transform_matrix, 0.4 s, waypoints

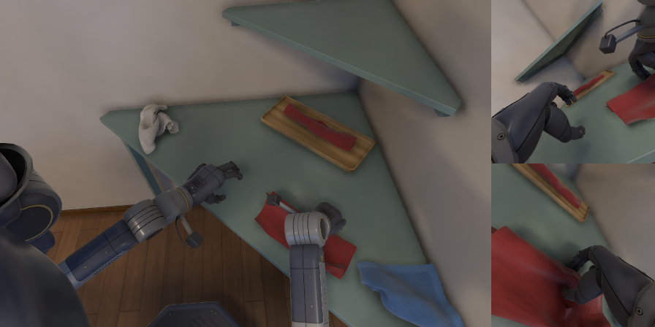R 516 -102 15, 0 0 -100, 100 -1 0, 40, tips 15 17 124, 23 72 125, 6 72 125, -10 40 66, -22 39 60. L 421 120 113, 58 -3 -82, -82 3 -58, 54, tips 15 -12 124, 23 -82 125, 6 -81 125, -10 -40 66, -22 -39 59. Base. Camera 163 -210 776, 41 42 -81, 67 -74 -5
right matrix: 0.013 1.000 -0.004 0.516 1.000 -0.013 0.003 -0.102 0.003 -0.004 -1.000 0.015; gripper: 0.040; thumb: 0.015 0.017 0.124; index: 0.023 0.072 0.125; middle: 0.006 0.072 0.125; ring: -0.010 0.040 0.066; little: -0.022 0.039 0.060
left matrix: -0.044 -0.816 0.576 0.421 -0.999 0.035 -0.026 0.120 0.002 -0.577 -0.817 0.113; gripper: 0.054; thumb: 0.015 -0.012 0.124; index: 0.023 -0.082 0.125; middle: 0.006 -0.081 0.125; ring: -0.010 -0.040 0.066; little: -0.022 -0.039 0.059
base: 0.000 0.000 0.000

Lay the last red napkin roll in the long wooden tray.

right matrix: 0.014 1.000 -0.002 0.516 1.000 -0.014 0.001 -0.103 0.001 -0.002 -1.000 0.013; gripper: 0.027; thumb: 0.015 0.023 0.124; index: 0.023 0.064 0.125; middle: 0.006 0.065 0.125; ring: -0.010 0.041 0.065; little: -0.020 0.040 0.060
left gripper: 0.055; middle: 0.006 -0.082 0.125; little: -0.021 -0.039 0.058
